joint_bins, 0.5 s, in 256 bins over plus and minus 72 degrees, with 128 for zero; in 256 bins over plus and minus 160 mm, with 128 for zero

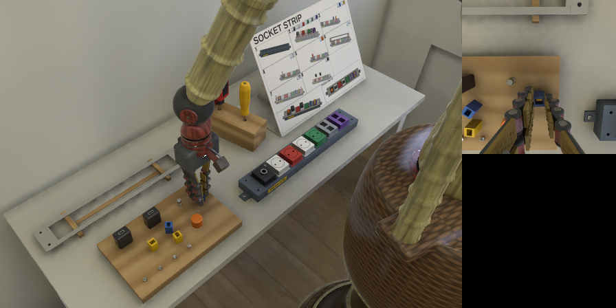R joints -52 25 41 89 -1 24 33, 359 418 57, 1 0 -100, 32 -95 0, 15. Torso joints 260. Base. Camera -268 649 879, 62 -31 -72, -44 -90 0

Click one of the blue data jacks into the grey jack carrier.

130 123 128 132 128 129 126 16 128 128 128 128
